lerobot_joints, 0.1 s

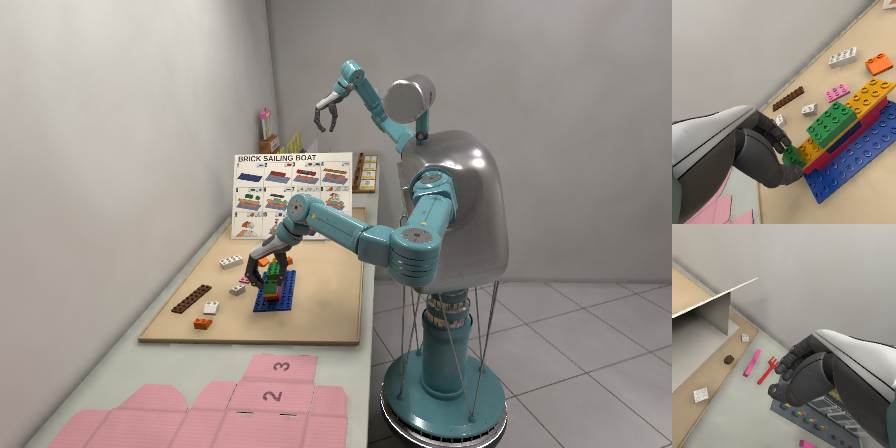R joints 131 70 -66 114 91 -110 49, 426 -349 324, -1 0 -100, 99 -14 -1, 16, tips 15 31 124, 21 63 125, 4 62 125. L joints 87 80 -69 122 63 -70 48, 509 364 84, 2 1 -100, -100 -5 -3, 31, tips 15 -23 124, 21 -69 125, 4 -69 126. Torso joints 216. Base. Camera 241 1240 617, 10 -91 -40, -100 -8 -5
{"right_j1.pos": 131.3, "right_j2.pos": 69.6, "right_j3.pos": -65.6, "right_j4.pos": 113.6, "right_j5.pos": 91.2, "right_j6.pos": -110.4, "right_j7.pos": 49.4, "right_grip.pos": 17, "right_thumb_x.pos": 15.3, "right_thumb_y.pos": 31.1, "right_thumb_z.pos": 124.3, "right_index_x.pos": 20.8, "right_index_y.pos": 62.7, "right_index_z.pos": 125.0, "right_middle_x.pos": 4.2, "right_middle_y.pos": 62.4, "right_middle_z.pos": 125.1, "left_j1.pos": 87.4, "left_j2.pos": 80.3, "left_j3.pos": -69.3, "left_j4.pos": 121.9, "left_j5.pos": 63.4, "left_j6.pos": -69.6, "left_j7.pos": 47.8, "left_grip.pos": 32, "left_thumb_x.pos": 15.5, "left_thumb_y.pos": -23.2, "left_thumb_z.pos": 124.4, "left_index_x.pos": 20.8, "left_index_y.pos": -69.5, "left_index_z.pos": 125.3, "left_middle_x.pos": 4.3, "left_middle_y.pos": -68.8, "left_middle_z.pos": 125.6, "t1.pos": 216.3, "forward.pos": 0.0, "left.pos": 0.0, "turn_left.pos": 0.0}

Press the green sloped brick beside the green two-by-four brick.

{"right_j1.pos": 131.2, "right_j2.pos": 69.6, "right_j3.pos": -65.6, "right_j4.pos": 113.6, "right_j5.pos": 91.2, "right_j6.pos": -110.4, "right_j7.pos": 49.4, "right_grip.pos": 17, "right_thumb_x.pos": 15.2, "right_thumb_y.pos": 31.3, "right_thumb_z.pos": 124.2, "right_index_x.pos": 20.8, "right_index_y.pos": 63.3, "right_index_z.pos": 124.9, "right_middle_x.pos": 4.2, "right_middle_y.pos": 63.2, "right_middle_z.pos": 125.0, "left_j1.pos": 90.1, "left_j2.pos": 79.6, "left_j3.pos": -66.8, "left_j4.pos": 121.2, "left_j5.pos": 66.8, "left_j6.pos": -73.6, "left_j7.pos": 46.0, "left_grip.pos": 44, "left_thumb_x.pos": 15.5, "left_thumb_y.pos": -17.2, "left_thumb_z.pos": 124.3, "left_index_x.pos": 20.8, "left_index_y.pos": -75.9, "left_index_z.pos": 125.2, "left_middle_x.pos": 4.3, "left_middle_y.pos": -74.6, "left_middle_z.pos": 125.5, "t1.pos": 216.3, "forward.pos": -0.1, "left.pos": 0.1, "turn_left.pos": 0.0}
